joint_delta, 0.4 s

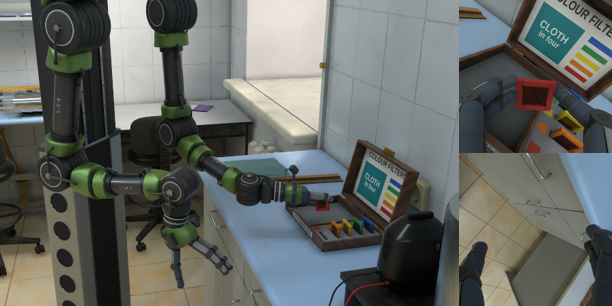R joints 0 -18 117 0 -107 0, 400 -220 41, 52 0 -85, 85 0 52, 126, tips 0 -75 146, 12 74 147, -12 74 147. L joints -23 -3 83 -97 -42 -137, 578 225 95, 54 76 -36, 83 -41 36, 45, tips 0 31 145, 12 -31 147, -12 -31 147. Torso joints 781. Base. Camera 914 -1230 759, -38 86 -33, 91 40 1

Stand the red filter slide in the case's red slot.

R500499501500500500500i500500500m500500500 L441544382404608374485t500491498i500507499m500508498 B500500500
